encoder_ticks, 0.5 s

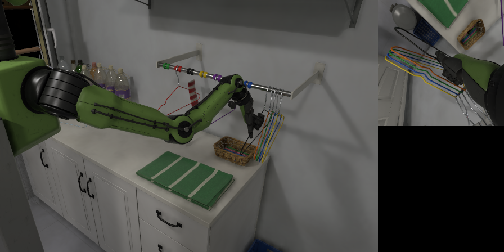R joints 49 37 61 -81 -98, 595 -618 1241, 7 -94 -33, 46 32 -83, 0, tips 64 96 79, 22 49 70, 5 50 73, -12 46 69. Torso joints 929. Base. Camera -416 -718 1733, 82 35 -46, 40 -92 2
2600,2464,2738,1124,934,0,64,96,79,22,49,70,5,50,73,-12,46,69,929,0,0,2048

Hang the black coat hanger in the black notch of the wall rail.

2628,2458,2688,1131,923,0,56,100,78,22,50,68,5,50,69,-12,47,67,929,0,0,2048
